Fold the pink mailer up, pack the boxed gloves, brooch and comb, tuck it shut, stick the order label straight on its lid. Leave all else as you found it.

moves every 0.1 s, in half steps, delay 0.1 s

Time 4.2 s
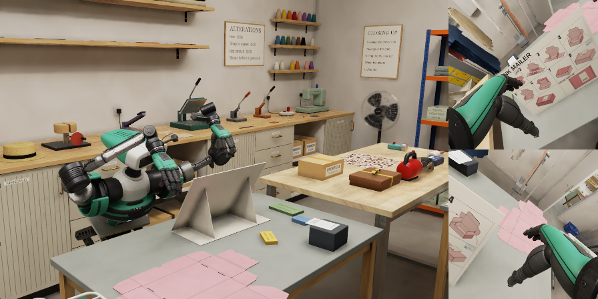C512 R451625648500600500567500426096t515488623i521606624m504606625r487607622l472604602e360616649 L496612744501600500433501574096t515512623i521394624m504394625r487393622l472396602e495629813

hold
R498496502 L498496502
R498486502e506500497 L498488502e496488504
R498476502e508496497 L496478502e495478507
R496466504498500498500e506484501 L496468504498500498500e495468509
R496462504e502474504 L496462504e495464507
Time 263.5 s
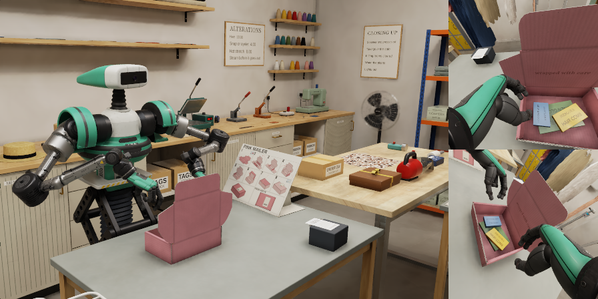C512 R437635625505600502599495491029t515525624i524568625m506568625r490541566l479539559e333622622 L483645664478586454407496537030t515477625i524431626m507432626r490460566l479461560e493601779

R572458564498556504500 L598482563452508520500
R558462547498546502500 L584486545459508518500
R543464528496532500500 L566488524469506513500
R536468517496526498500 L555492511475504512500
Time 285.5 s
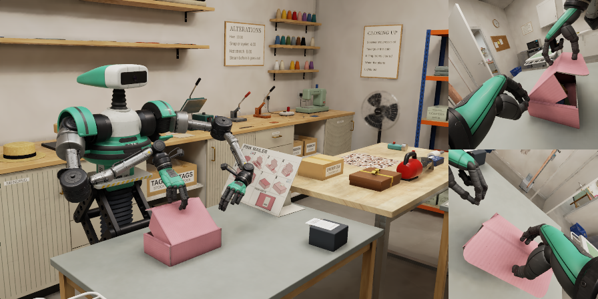C512 R457640647496600504570505429058t515510624i524584626m506583625r490540566l478539559e372615618 L502649664458583462513546588000t515455621i523446624m506447623r490460563l479461556e498588775

L525494464504552459500r500500502l500500502
L518494460505550461500t500503501r500500501l500500501
L512498457505546463500
L493504446503534472500
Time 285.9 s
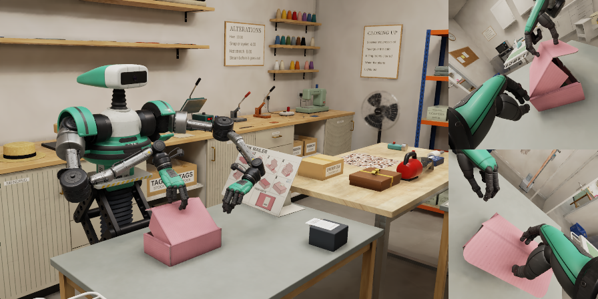C512 R457640647496600504570505429058t515510624i524584626m506583625r490540566l478539559e372615618 L507649656473594478555534576005t515463624i523444625m506443626r490460565l478461559e500585756

L472510434500520482500
L455518424499510492500
L446522419500504496500e479508428
L442524415
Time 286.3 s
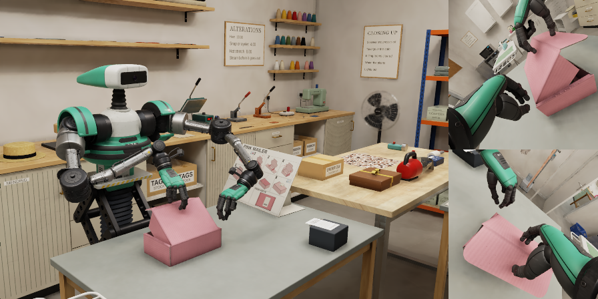C512 R457640647496600504570506429058t515510624i524584626m506583625r490540566l478539559e372615618 L501652642481596482569526568005t515464624i523444625m506443626r490460566l478461559e498586739

L440520415
L440522415
L440522415
Rt500500501 L454516436
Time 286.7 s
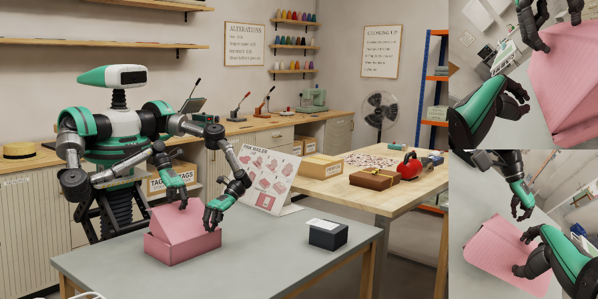C512 R457640647496600504570506429058t515510624i524584626m506583625r490540566l478539559e372615618 L489656625481597482569526568005t515464624i523444625m506443626r490460566l478461559e491589723

L477508470
hold
hold
L502498502
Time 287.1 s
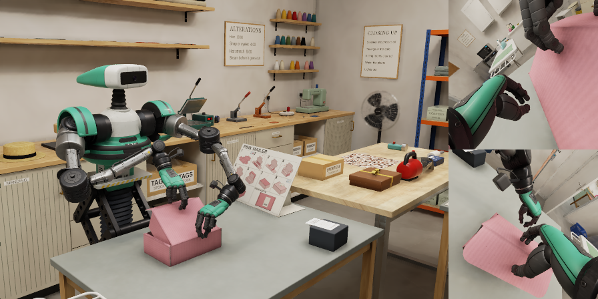C512 R457640647496600504570506429058t515510625i524584626m506583625r490540566l478539559e372615618 L484658619481597482569526568005t515464624i523444625m506443626r490460566l478461559e486592715

hold
Rt500500499
L500498498
hold
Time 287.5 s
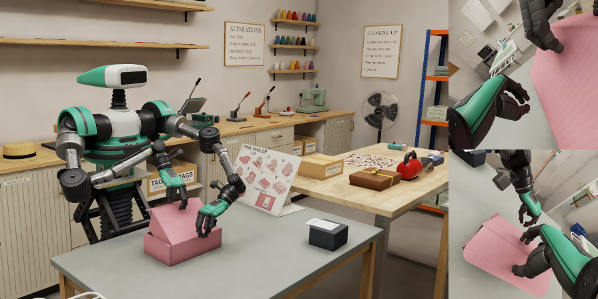C512 R457640647496600504570506429058t515510625i524584626m506583625r490540566l478539559e372615618 L484658619481597482569526568005t515464624i523444625m506443626r490460566l478461559e486592716

hold
L500504500
R498502498498502498500 L492532503
R498502496 L486558505
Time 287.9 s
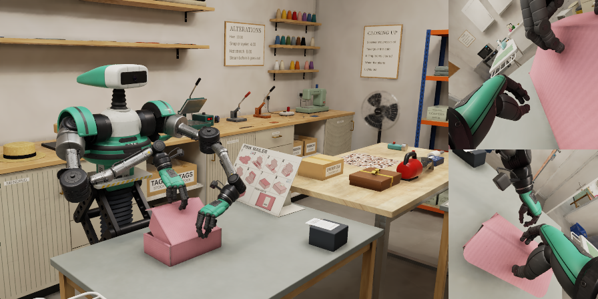C512 R457640647496600504570505429058t515510624i524584626m506583625r490540566l478539559e372615618 L484659618481597482569526568005t515464624i523444625m506443626r490460566l478461559e486592715

R498504496495500494500 L485548509
R498506498491500491500 L487518509
R498510500487500487500t499501500
R500514500485500485500
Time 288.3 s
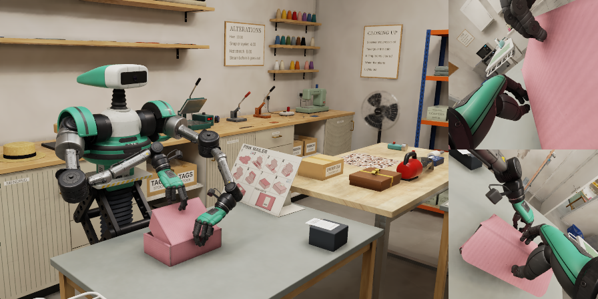C512 R457641646501600499570499428059t516510624i524584626m506583625r490540566l478539559e370616618 L481667620481597482569526568005t515464624i523444625m506443626r490460566l478461559e485596716

R502518498485500485500 L500498502
R502522496485500487500
R505520493489500489500
R507518491491500491500t499502501
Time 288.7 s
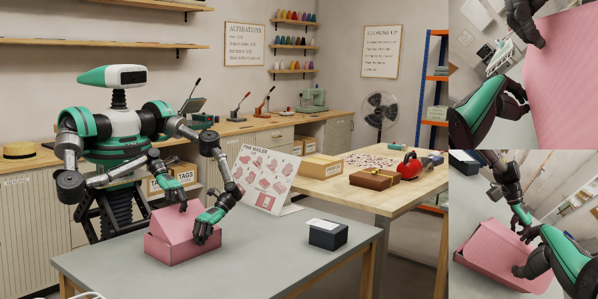C512 R457644645511599489569484429060t515509624i524584626m506583625r490540566l478539559e367617618 L481666620482597482569526568005t515464624i523444626m506443626r490460566l478461559e485596717

R507518491t499503501 L498500498500502500500
R507518489e498498496 Li501499500
R509516489t499506500e500496496
R509514489500500500500t500507500
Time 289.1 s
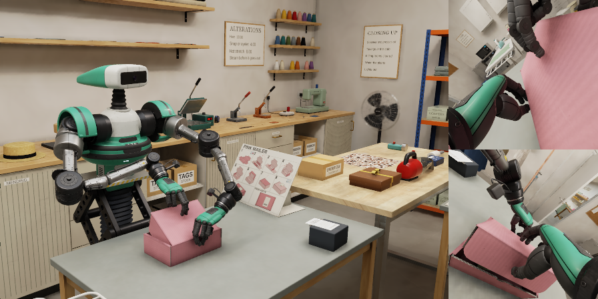C512 R459647644514598486568481430062t515506625i524584626m506583625r490540566l478539559e366618618 L481666620481597482569526567005t515464624i523444625m506443626r490460566l478461559e485596716

Rt500508500
Rt500508500
Rt500508500 Li500498500
Rt500509500
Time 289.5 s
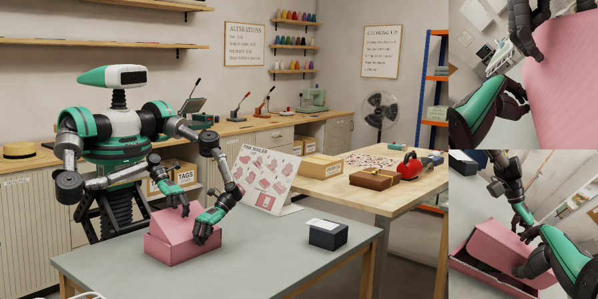C512 R460648643513598487569481430061t514508625i524584626m506583625r490540566l478539559e366618618 L481666620481597482569526567005t515464624i524444625m506443626r490460566l478461559e485596716

R502504496500500500500
R501514494502500504500 Li501498501
R501522494505500506500t501509500
R500524498500500498500t501508499 Li501498501
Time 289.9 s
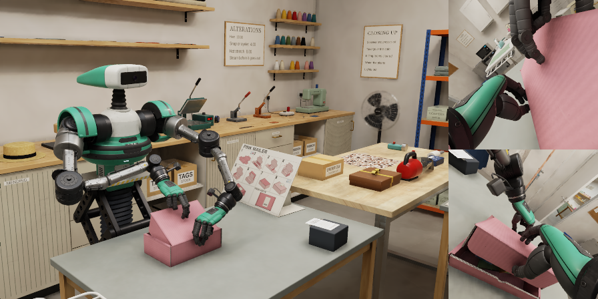C512 R460650643511599488569483430059t514509625i524584626m506583625r490540566l478539559e366618618 L481666620481597482569526567005t515464624i524443625m506443626r490460566l478461559e485596716

R494522503491500489500t501508499
R491524507485500485500
R491522509483502486500
R489522511484502483500
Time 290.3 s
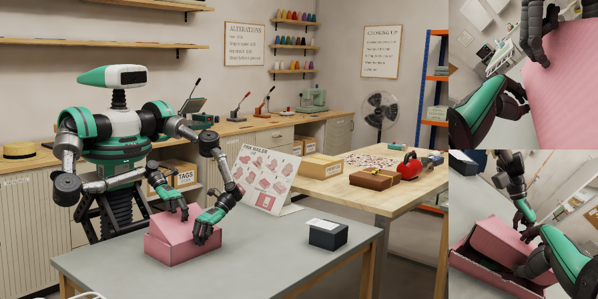C512 R459654644518596481568474431058t515512624i524584626m506585625r490540566l478539559e364620619 L481666620481597482569526568005t515464624i524443626m506443626r490460566l478461559e485596716

R487522513484500483500t501505500i499498499m500498500
R487520513485500487500
R485516513489500491500t501504501i499497500m500496500
R483512516500500500500t501503500i500497500 Li500499500
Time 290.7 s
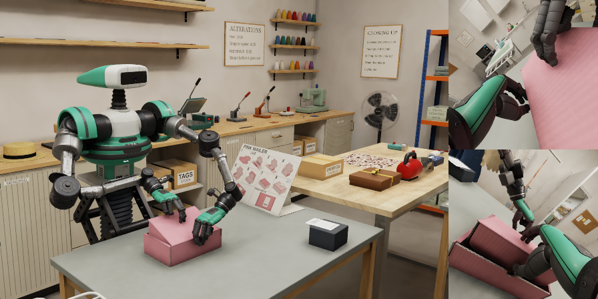C512 R457657646528591471564459434058t515513624i523585625m506586626r490540566l478539559e361623621 L481666620481597482569526567005t515464624i524443626m506443626r490460566l478461559e485596716

R479510516511500509500t501503500i500496500m500495499e496498498
R479514516511500511500t500503500m500493499
R483518514t500499500 Li500501500
R489526513t499496500m500495499
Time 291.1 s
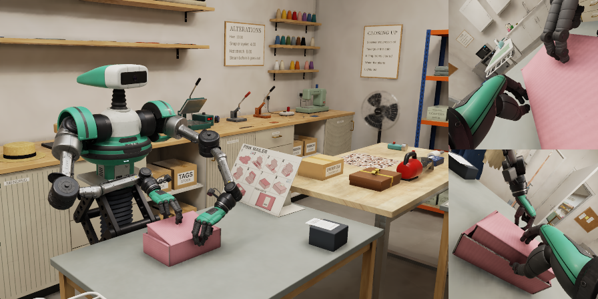C512 R453659649525594475565465433054t516515624i523582625m507584625r490540566l478539559e360623621 L481666620481597482569526567006t515464624i524442626m506443626r490460566l478461559e485596716

R493528509
R495526507m500495499
R494522505i500501500
R496514502t500499500m499496500
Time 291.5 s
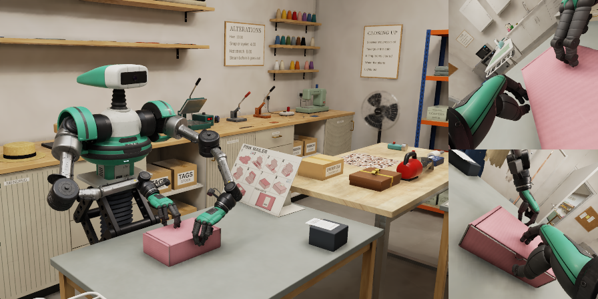C512 R451664650524594475565465433056t515511624i523581625m507583624r490540566l478539559e359625622 L481666620481597482569526567005t515464624i524443626m506443626r490460566l478461559e485596716

Ri500502500
hold
Rm500497501
hold
R500506500
R500508500
R500510500
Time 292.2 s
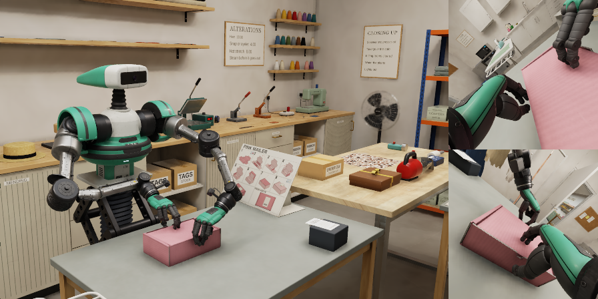C512 R451665650525593474565464433058t515511624i523583625m506583625r490540566l478539559e358626623 L481666620481597482569526567005t515464624i524443626m506443626r490460566l478461559e485596716

hold
hold
R500488500t500506500i500494500m500494500 L503474494500480500500t500505500i500495500m500494500
R500468500t500512500i500488500m500489500 L507448493500464500500t500511500i500489500m500489500
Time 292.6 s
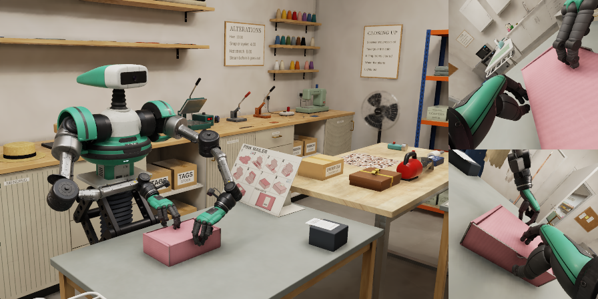C512 R451665651525593474565464433057t515511624i523583625m506583625r490540566l478539559e358626623 L481666620482597482568526568006t515464624i524443626m506443626r490460566l478461559e485596716

R502452498t500512500i500488500m500488500 L517438509500462500500t500511500i500489500m500489500
R500450498500498500500t500511500i500489500m500488500 L527446532500472500500
R499456490500488502500t500510500i500489500m500488500e492472479 L545458556500486500500
R500462480500478504500t500510500i500489500m500488500 L557466575
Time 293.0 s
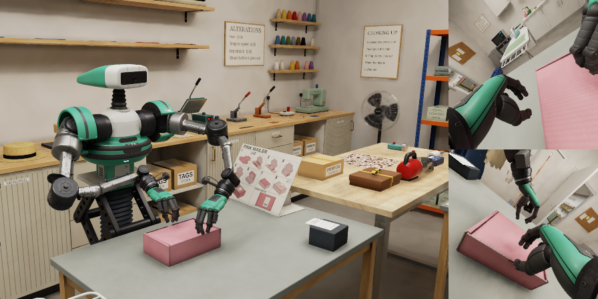C512 R451656650525594475566465434028t515525624i523568625m506567625r490540566l478539559e359624621 L486654623487597478550526582029t515475624i524431626m506431626r490460566l478461559e494585727

R503470470500468504500t500510500i500491500m500495500 L564470583500500502500
R503476464502462504500t500503500i500496500m500496500 L564470585
R501478462502458504500t500504500i500497500 L562470587
R501478462500458504500t500504498i500498499m500496499 L564472585500498500500
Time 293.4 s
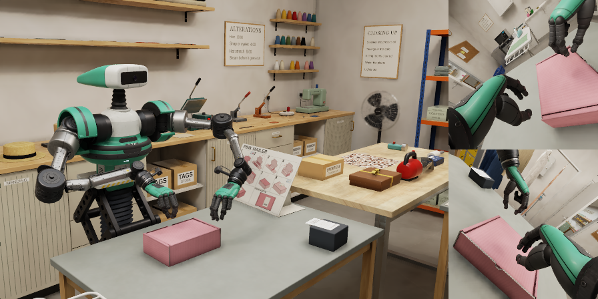C512 R452650644526595482581468451009t515534625i523558625m506558625r490540566l478539559e351615614 L499648640487596477550526583029t515475624i524431626m506431626r490460566l478461559e499580744

R501478462500458504500t500502500i500499500m500499500 L571476578492488499500
R502478460501458506500t500505499i500498500m500498499 L581480569482476498500
R502478460503458506500t501510497i499495499m500495498r500500497l501500498 L588486558472462497500
R502478460502458504500t500499500i500501500m500501500r500500501l501500500 L591490550465452495500
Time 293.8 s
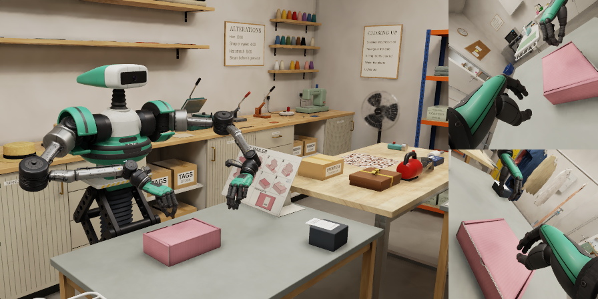C512 R452646636527596490593472478002t515539624i523556625m506555625r490540566l478539559e340603610 L515643656492594467539534586029t515475624i524431626m506431626r490460566l478461559e500580761

R502478460502458504500r500500501l500500501 L593492546461446493500
R502478460502458504500i501503501 L593492546459446494500
R504478459500460504500t500498501 L590494542461448493500
R504478459500462504500 L588494540463450493500e474552545
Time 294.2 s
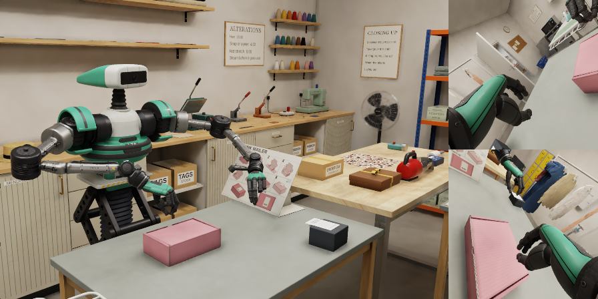C512 R452641629526597499596475507005t515537624i524557625m506557625r490540566l479539560e335593608 L535640665512581443509556582029t515475624i524431626m506431626r490460566l478461559e496587779

R505480463500464504500 L584494537465452491500e473558533
R503482466500464504500 L581494533467452491500e470570521
R503482468501464506500 L581494533465452493500e465586507
R503480466503462506500 L589492534461448493500e455606490
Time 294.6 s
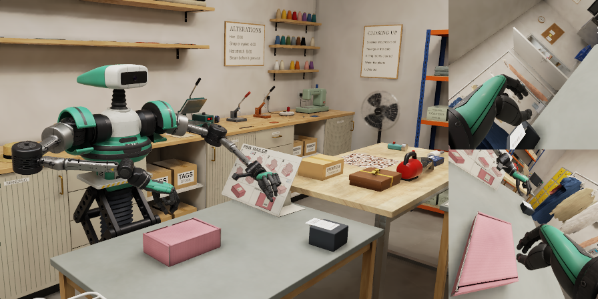C512 R453637621522597505592478532005t515537624i524557626m506557625r490540566l479539560e337588606 L553638672536565434486574565029t515475624i524431626m506431626r490460566l478461559e491599787

R505478463503458506500 L598494539459444492500e443626467
R505478461500456504500 L600498543459442492500
R505482467500464504500 L586502540465448493500
R503490484500480502500 L546504522480468496500
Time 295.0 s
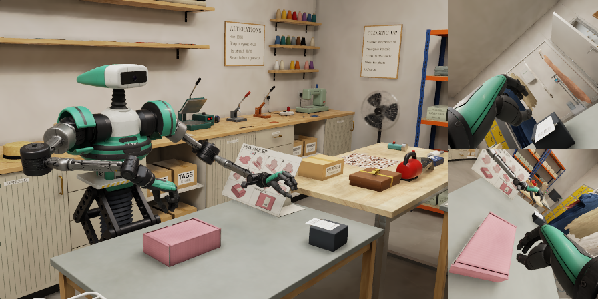C512 R454633614517598511579480557005t515537624i524557626m506557625r490540566l479539560e345589605 L574635680563545437471589534029t515475624i524431626m506431626r490460566l478461559e481621781

L515504507
hold
hold
R500500500
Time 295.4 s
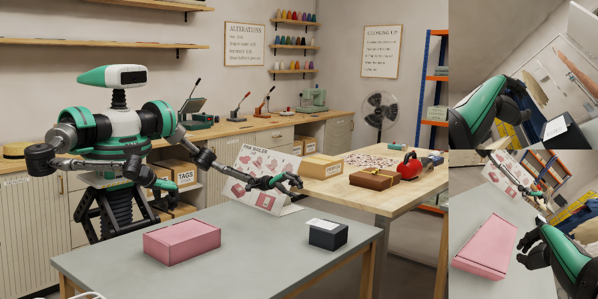C512 R454632613515598512576480562005t515537624i524557626m506557625r490540566l479539560e348589605 L578636683570540440469592526029t515475624i524431626m506431626r490460566l478461559e478627775

hold
L498502498
L498502500
hold
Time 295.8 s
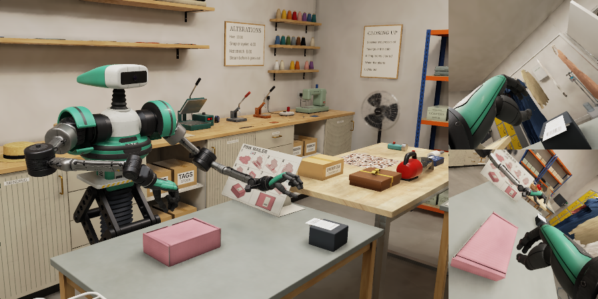C512 R454632612515598512576481562005t515537624i524557626m506557625r490540566l479539560e348589605 L578636682570540441469592526029t515475624i524431626m506431626r490460566l478461559e478628775

hold
hold
hold
R500508500e502526502 L500508498e496516496
R500526500e507570505 L500526498500500502500e489542491
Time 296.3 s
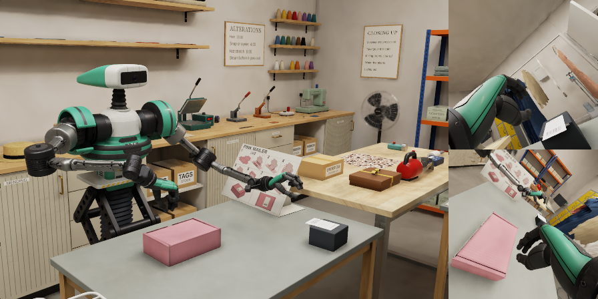C512 R454632612515598512576481562005t515537624i524557626m506557625r490540566l479539560e348589605 L578636682570540441469592526029t515475624i524431626m506431626r490460566l478461559e477628775

R500546502502500502500e509606509 L500548498502500502500e485564487
R502552500e511614511 L500552498e487568487
R502552498e513606513 L500552498e489564489
R500544500e513596511 L500544500e491560491
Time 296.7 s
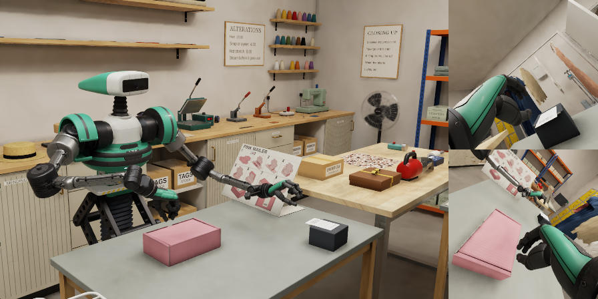C512 R454642613515598513577480561005t515537624i524557626m506557625r490540566l479539560e350608607 L578647682569542441468591527029t515475624i524431626m506431626r490460566l478461559e475638773

R500528502e513586509 L500528502e491558493
R500510502498500500500e515564509 L498508502e491544495
Re511532507 L498496500498500498500e496520496
Le500500498
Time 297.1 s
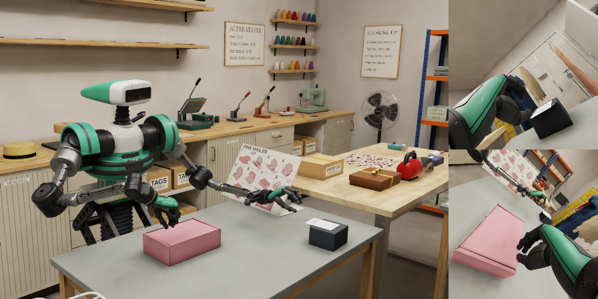C512 R454647612515598513577481561005t515537624i524557626m506557625r490540566l479539560e352626609 L578652682570541441469591527029t515475624i524431626m506431626r490460566l478461559e473650771

hold
R498502500
L502504500
L509518493
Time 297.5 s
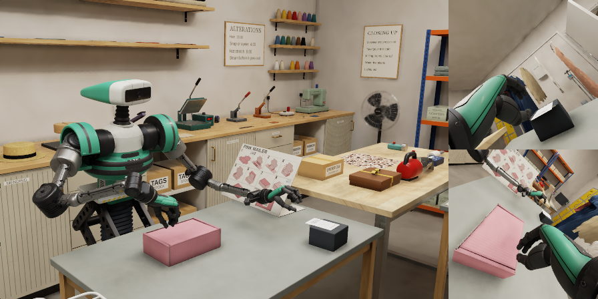C512 R454647613515598512577481561005t515537624i524557626m506557625r490540566l479539560e353627610 L578651682570540441469592526029t515475624i524431626m506431626r490460566l478461559e473650771

R500500500 L517536486
L522548482500502500500
L522550482502502502500
L517532488
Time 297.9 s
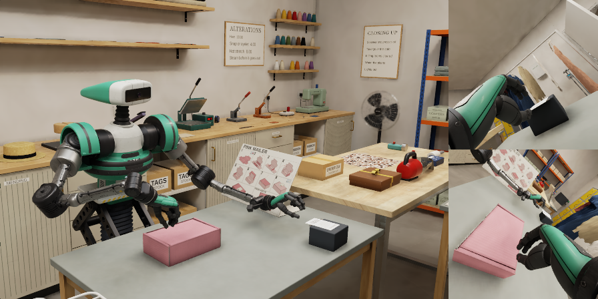C512 R454647612515598512577481561005t515537624i524557626m506557625r490540566l479539560e353626609 L582659679569540440469591526029t515475624i524431626m506431626r490460566l478461559e476648768

hold
hold
L498500500
L500502500t500498500i500502500m500502500
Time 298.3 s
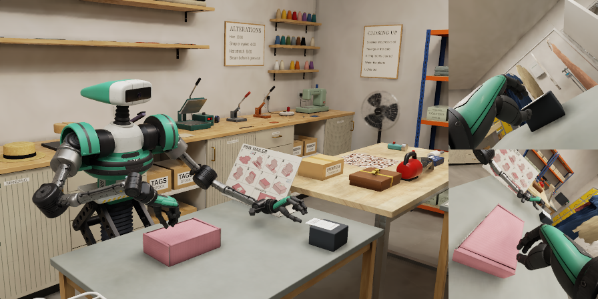C512 R454647612515598512577481561005t515537624i524557626m506557625r490540566l479539560e353626609 L583662678569541441469591527029t515475624i524431626m506431626r490460566l478461559e479647765

L517506486t500494500i500506500m500506500
L535510471
L539506466t500495500i500506500m500506500
L532504471500498500500t500496500i500506500m500506500
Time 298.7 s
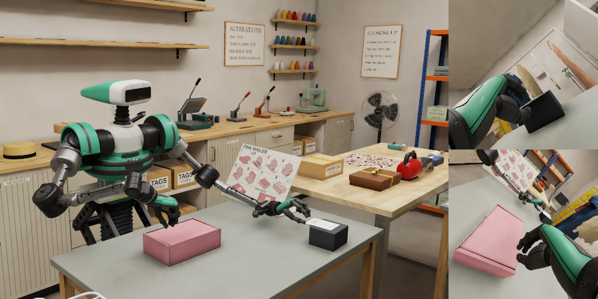C512 R454647613515598512577481561005t515537624i524557626m506557625r490540566l479539560e353626609 L588663674569541440469591527019t515470624i524436626m506436626r490460566l478461559e482645759

L518500482t500496500i500506500m500506500
L509498493t500496500i500506500m500506500
Lt500496500i500506500m500506500
Lt500495500i500506500m500506500
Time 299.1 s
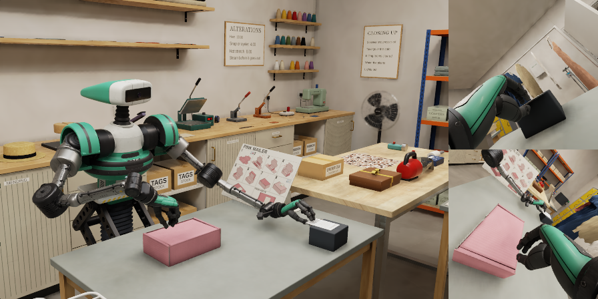C512 R454647612515598512577481561005t515537624i524557626m506557625r490540566l479539560e353626609 L591663671569541441469591526006t515465624i524444626m506444626r490460566l478461559e485641751

L502500500t500495500i500505499m500505499
Lt500495500m500501499
Lt500496499i499503499m500503499
L502502498t501492497i498505499m500505498r500499498l501500499
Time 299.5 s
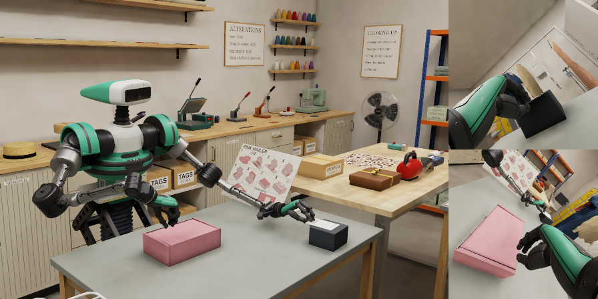C512 R454647613515598512577481561005t515537624i524557626m506557625r490540566l479539560e353626609 L591663671569541441468591526001t515463625i525447626m506447626r490460566l478461559e485641751

Lt501488495i498507497m499507496r500500497l501500497
Lr500500497
Li498505498m499506497r500500497l501500497
L500498500r500500497
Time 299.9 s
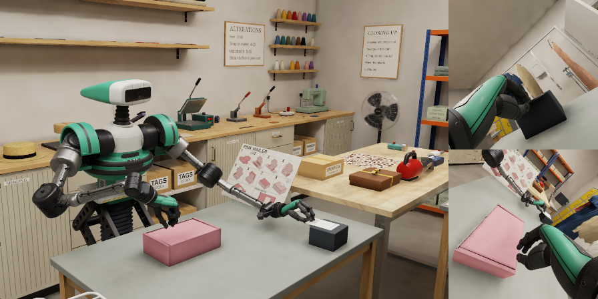C512 R454647613515598512577481561005t515537624i524557626m506557625r490540566l479539560e353626609 L591663671569541441469591526000t515461624i524449625m506448625r490460563l479461557e485641751

L500494500i498506498r500500497l500500498
L500486500r500500497l500500498
L500478500m500505498l500500498
L500466500
